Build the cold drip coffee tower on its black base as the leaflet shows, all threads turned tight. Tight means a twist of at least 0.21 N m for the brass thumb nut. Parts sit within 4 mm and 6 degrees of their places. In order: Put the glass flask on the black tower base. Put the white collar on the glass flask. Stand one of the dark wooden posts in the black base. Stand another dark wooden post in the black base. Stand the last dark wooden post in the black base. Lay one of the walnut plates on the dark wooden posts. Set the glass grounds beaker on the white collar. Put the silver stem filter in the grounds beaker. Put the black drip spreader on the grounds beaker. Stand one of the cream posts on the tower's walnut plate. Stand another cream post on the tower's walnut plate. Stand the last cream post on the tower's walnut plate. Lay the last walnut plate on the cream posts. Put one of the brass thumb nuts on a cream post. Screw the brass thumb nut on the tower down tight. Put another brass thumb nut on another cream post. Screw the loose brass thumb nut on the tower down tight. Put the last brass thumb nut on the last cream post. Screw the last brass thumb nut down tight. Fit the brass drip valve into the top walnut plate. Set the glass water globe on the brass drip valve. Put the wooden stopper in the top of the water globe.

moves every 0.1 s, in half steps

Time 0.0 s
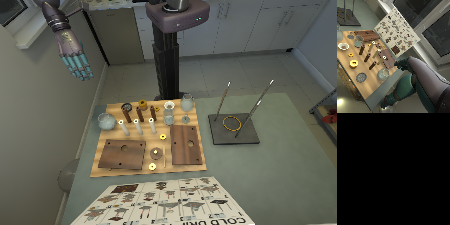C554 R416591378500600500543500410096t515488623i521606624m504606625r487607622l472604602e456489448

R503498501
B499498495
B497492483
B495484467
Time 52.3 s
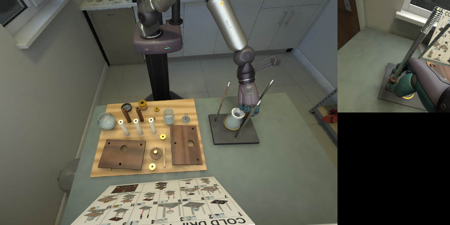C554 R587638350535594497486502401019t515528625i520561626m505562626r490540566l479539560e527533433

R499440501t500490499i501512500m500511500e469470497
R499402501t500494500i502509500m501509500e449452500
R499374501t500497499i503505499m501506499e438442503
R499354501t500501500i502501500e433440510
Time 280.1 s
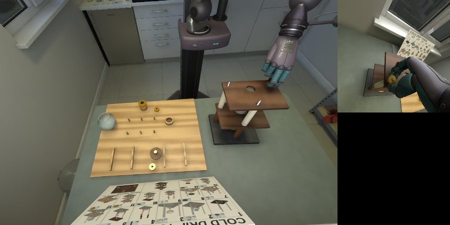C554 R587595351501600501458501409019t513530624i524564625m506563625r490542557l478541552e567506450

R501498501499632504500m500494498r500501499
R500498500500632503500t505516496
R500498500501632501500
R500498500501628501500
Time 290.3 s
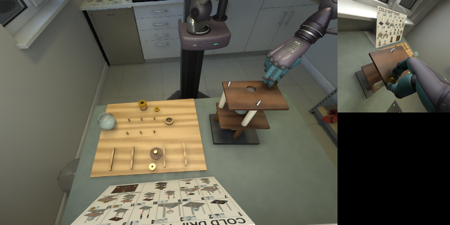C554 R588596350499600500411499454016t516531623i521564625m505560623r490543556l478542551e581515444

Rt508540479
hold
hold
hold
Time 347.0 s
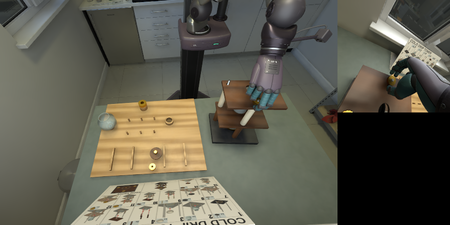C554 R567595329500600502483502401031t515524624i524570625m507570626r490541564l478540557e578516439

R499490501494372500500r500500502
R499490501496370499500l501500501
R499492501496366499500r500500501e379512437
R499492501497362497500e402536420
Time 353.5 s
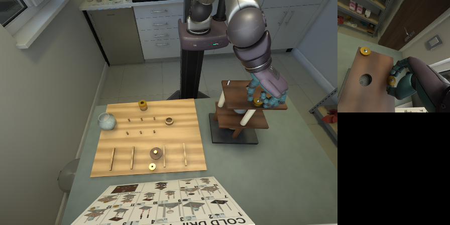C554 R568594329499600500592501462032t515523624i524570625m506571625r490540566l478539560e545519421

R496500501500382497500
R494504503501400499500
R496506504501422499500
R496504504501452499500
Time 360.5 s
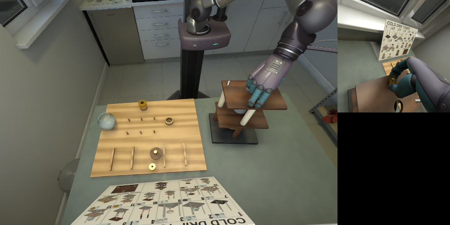C554 R568596329500600500424500435017t511531624i523563624m506563625r490543556l478542551e599535437

R500498500500512500500
hold
hold
hold
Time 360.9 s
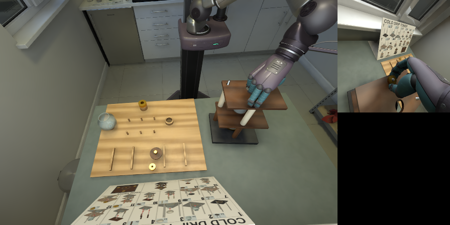C554 R568596329501600500421500438017t511531624i523563624m506563625r490543556l478542551e600536436

Rt511524492i499489497m499489496
Rt501500500i500499500m500499500
Rt501498500i500502500m500502500
Rt501496500i499504500m500504500
R499498501t503489500i500512500m500510500r500499502l500499501
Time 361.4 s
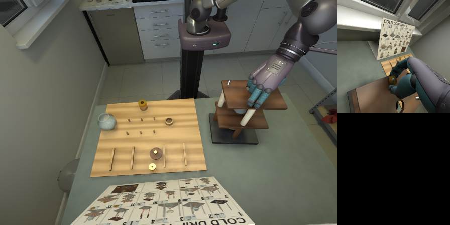C554 R568595329500600500421500439025t510526624i523566625m506567625r490543556l478542551e600536436

Rt505488500i500512500m500511500r500500504l500500503
Rt504493500i501506500m500506500r500499504l500499503
Rt503499500r500497504l501498506
Rr500497504
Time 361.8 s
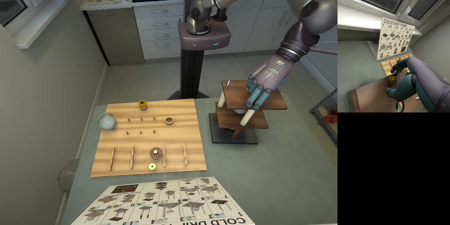C554 R568595329500600500421500439042t515518624i524575625m506575625r490540562l478540556e600536436

Rt501502500r500499505l500500503
Rl500500502
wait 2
R497496503
R497484503e503504500
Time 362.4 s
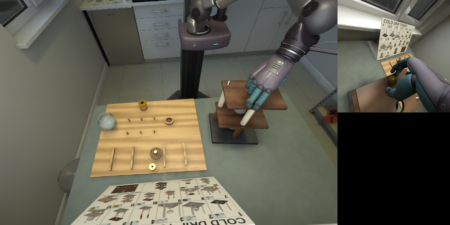C554 R568595329500600500421500439040t515519624i524575625m506575625r490540566l478539559e600536436

R497464503
R497436503
R494410500
R480406497
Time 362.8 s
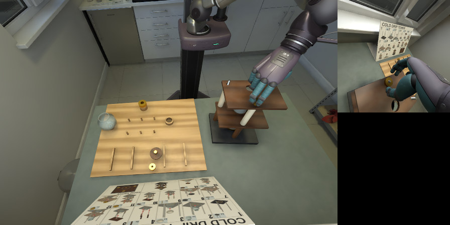C554 R568588329500600500421500439040t515519624i524575625m506575625r490540566l478539559e598534436

R462422490500498500500
R435458483
R410500474
R393532468500498500500
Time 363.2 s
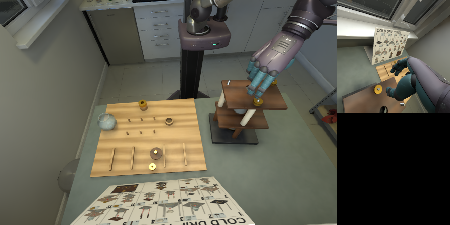C554 R560579326500600500421500439040t515519624i524575625m506575625r490540566l478539559e593531433

R381554465
R377560464499498501500e461518443
R376564462499496501500e457522439
R376566462e451526436
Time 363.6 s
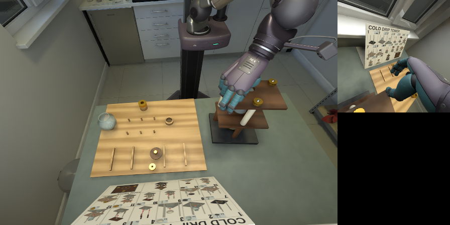C554 R541588320500600500422500438040t515519624i524575625m506575625r490540566l478539559e586533425

R374566464e441526434
R374566464499498499500e435528434
R374566464499498499500
R376564462
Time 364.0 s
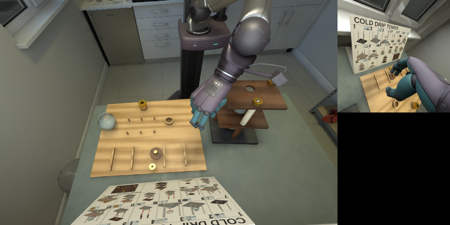C554 R522598313500600500423500436040t515519624i524575625m506575625r490540566l478539559e577537414

R376564462499496501500
R376564462
R374566464
R377568464499498499500
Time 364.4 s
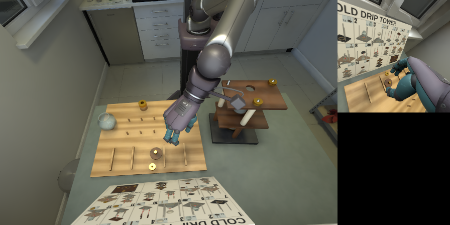C554 R503609307500600500424500435040t515519624i524575625m506575625r490540566l478539559e563543405

R377570464499498499500
R384578465
R394590469499498499500
R414606475
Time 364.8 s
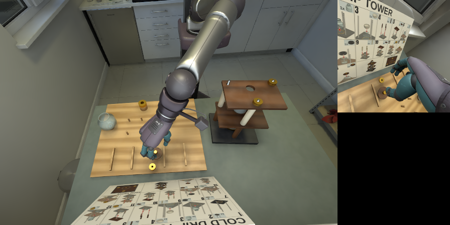C554 R484621301500600501425501434040t515519624i524575625m506575625r490540566l478539559e547554397

R434618481499498501500e437594470
R456624487e458594477
R475618494
R489598500
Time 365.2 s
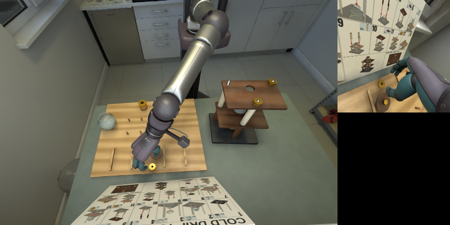C554 R475640298500600501425500434040t515519624i524575625m506575625r490540566l478539559e538568393

R496572501
R500546503
hold
hold
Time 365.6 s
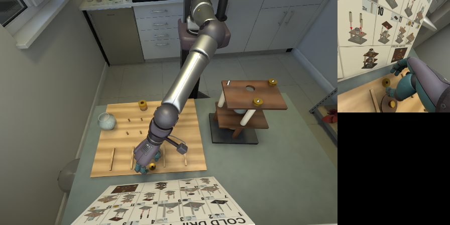C554 R475650298500600500425500434040t515519624i524575625m506575625r490540566l478539559e537573392

hold
hold
R500518503
R500536503
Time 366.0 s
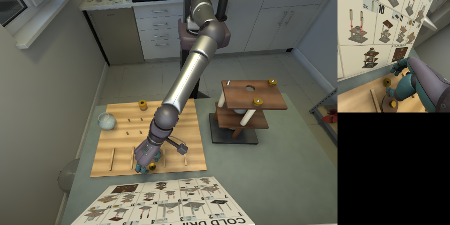C554 R475651298500600500425500434040t515519624i524575625m506575625r490540566l478539559e537574392

R500548503
R500544503
R501528504
hold
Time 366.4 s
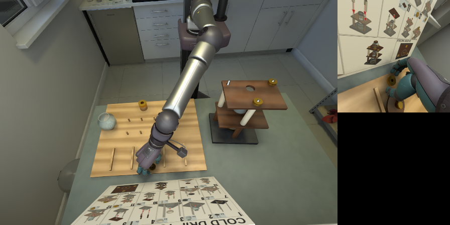C554 R475658298500600500425500434040t515519624i524575625m506575625r490540566l478539559e537578391

hold
R500500503
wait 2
Rt500504500i500496500m500495500
hold
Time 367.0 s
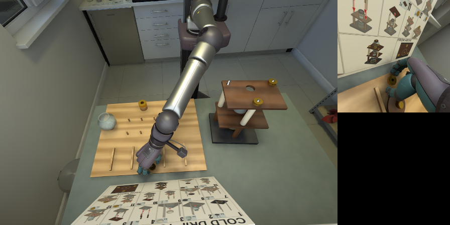C554 R475658298500600500425500434040t515519624i524574625m506575625r490540566l478539559e537578391

Ri500496500m500495500
Rt500503500i500497500m500495500
Ri500497500m500495500
Rt500503500i500497500m500495500
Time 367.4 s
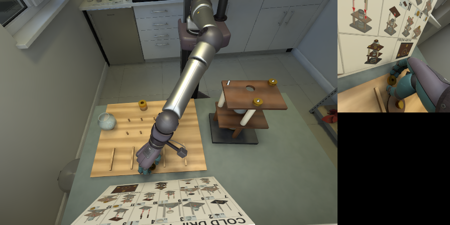C554 R475658298500600500425500434028t515524624i524569625m506567625r490540566l478539559e537578391

Rt500503500i500497500m500495500
Rt500503500i500497500m500495500
Rt500504500i500497500m500495500
Rt500502500i500501500m500499499
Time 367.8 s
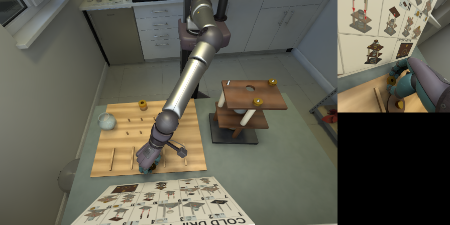C554 R475658298500600500425500434022t515526624i524565625m506562626r490540566l478539559e537578391

Rt500508498i500499500m500496498r500500499l501500499
Rt501514496i499495499m500493497r500500497l501500497
R500490503t501516495i499494498m500492496
R500472503t501516496i499493498m500490496r500500497l501500497
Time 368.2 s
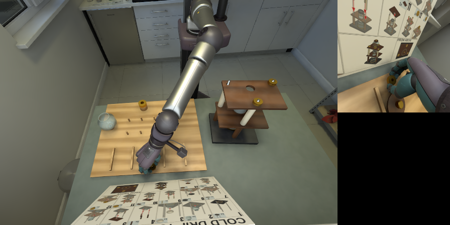C554 R475658298500600500425500434019t516529624i523564625m506562625r490540563l479540557e537578391

R499452501r500500497
R500434503t500512497i499495499m500492497l500500498
R500432503t500510497i499496499m500493497r500500497l500500498
R501442501l500500498
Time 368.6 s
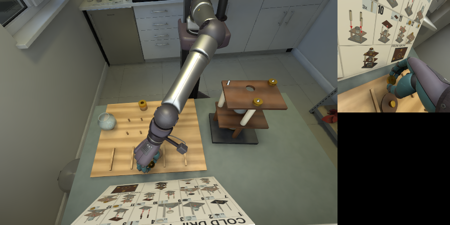C554 R475649298500600500425500434020t516528624i523564625m507562625r490540560l479540554e537573392

R501460501r500501497l500501498
R500478503i500496499l500501498
R500488503
hold
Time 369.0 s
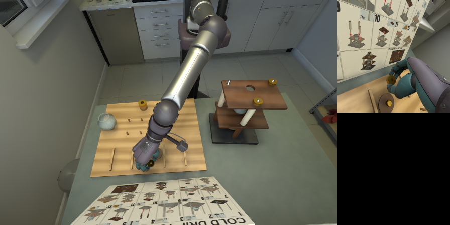C554 R475645298500600500425500434020t516528624i524564625m507561625r490541557l478541552e538570392

Rt500512497i499495499m499493498r500501499l500501499
hold
R500494503r500501499
R501474504500498500500t501513497m500493497r500502499
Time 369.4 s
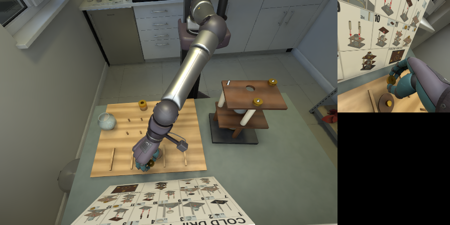C554 R475645298500600500425500434019t515528624i524564625m506561625r490542556l478542551e538570392

R507450507500496500500i499494498
R521430516499486499500
R537422529499476499500t501514496m500492497e532410524
R553426543499464499500
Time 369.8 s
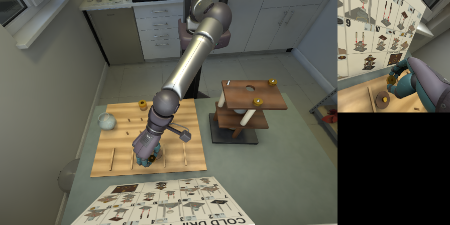C554 R478635301500600500431500428019t515528624i523564625m506561625r490543556l478542551e540561394

R566432550500456500500t501515496r499500500
R572438556500452500500
R575442556500450500500i499494498m499492496
R576442557500450500500
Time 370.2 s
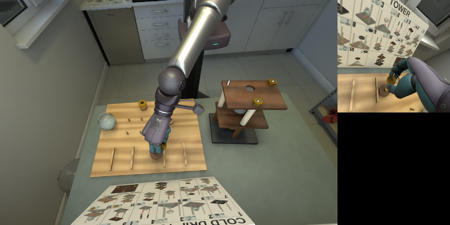C554 R489625309500600499451500413019t515528624i523564625m506561625r490543556l478542551e544541402

R576442557500450500500
R577442556500450497500
R575442556500448497500
R575442556500448497500
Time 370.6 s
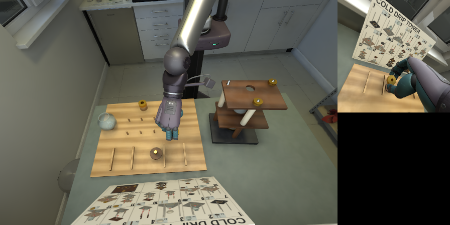C554 R501617317501600499477500403019t515528624i523564625m506561625r490543556l478542551e540525414

R575442556499448499500
R575442556499450499500
R575442556500450500500e487450564
R575442556501450499500e491456559
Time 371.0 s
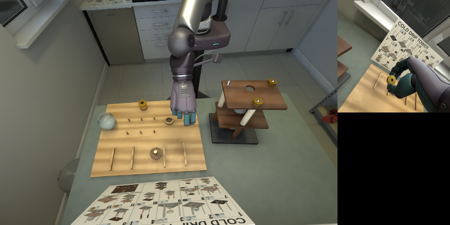C554 R513608326501600499504499400019t515528624i523564625m506561625r490543556l478542551e536515425

R575442556501450499500e494462557
R575442556500450497500e494464557
R572442556499450499500
R572442556499450499500
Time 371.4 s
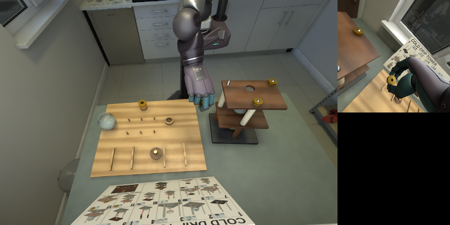C554 R525599334502600499531499405019t515528624i523564625m506561625r490543556l478542551e535509435

R575442556499450499500
R575442556500450497500
R573442557500450497500
R573444557501450499500
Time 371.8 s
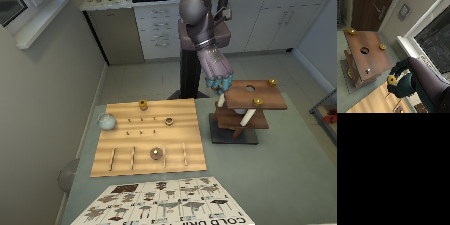C554 R537590343503600500556498417019t515528624i523564625m506561625r490543556l478542551e535505442

R572446556500452500500
R566452550500456500500
R556466543499462499500
R542492531500470497500
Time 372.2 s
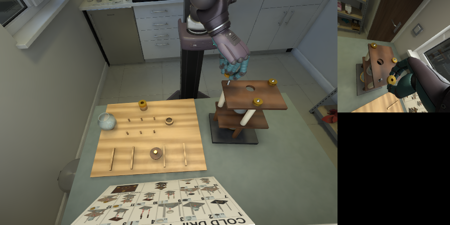C554 R547583350503600500574498433019t515528624i523564625m506561625r490543556l478542551e536503448

R528520523501480499500
R514538514
R507540507
R501528504
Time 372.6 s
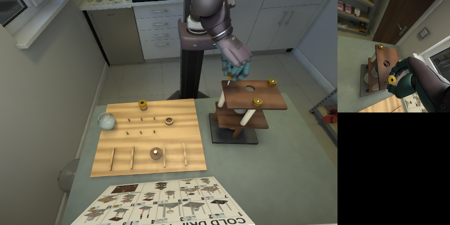C554 R550587352503600501578498438019t515528624i523564625m506561625r490543556l478542551e535503447

hold
hold
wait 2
R499500501499500501500
R499502501497500503500
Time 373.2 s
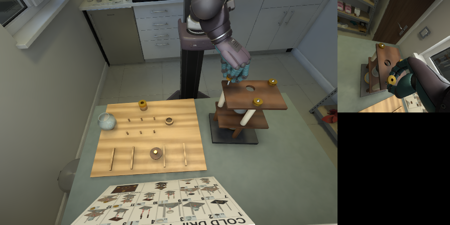C554 R550589352503600501578498438019t515528624i523564625m506561625r490543556l478542551e535503447

hold
R500502503
R500506503
R500508503
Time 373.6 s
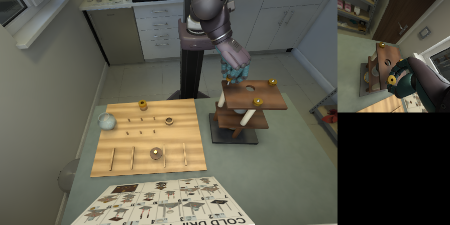C554 R550590352502600500578498438019t515528624i523564625m506561625r490543556l478542551e535503447

R500510503
R499508501
Rt501516495m500493497
R499502501
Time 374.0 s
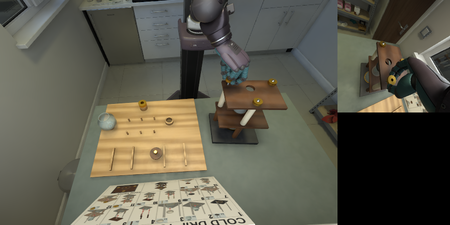C554 R550592352502600500578498438019t515528624i523564625m506561625r490543556l478542551e535503446

hold
hold
R500504503
R500510503
R500514503
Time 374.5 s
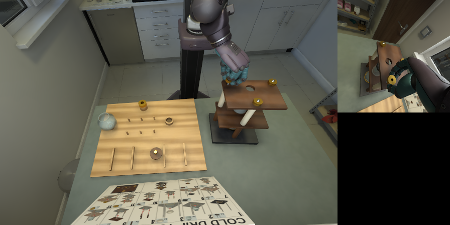C554 R550592352502600500578498438019t515529624i523564625m506561625r490543556l478542551e535504446

R499514501
hold
R499504501499502501500
R499500501499514501500
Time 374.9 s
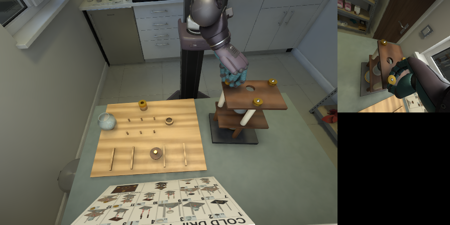C554 R550594352502600500578498438019t515529624i523564625m506561625r490543556l478542551e535504445

R500498503500532500500
R500498500500558500500
R500496500500578500500
R500496500500588500500
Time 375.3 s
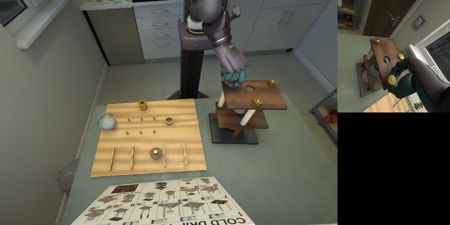C554 R550594352501600500561499421019t515528624i523564624m506561625r490543556l478542551e538502450

R499494501500590500500
R499494501497588500500
R500494500497588500500
R500494500497586500500
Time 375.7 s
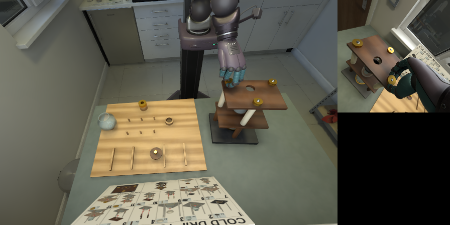C554 R550594352501600500517500401019t514528624i523564624m506561625r490543556l478542551e545500456

R499494501497586500500e588506518
R499494501499590501500
R499496501499600501500
R500496503499610501500
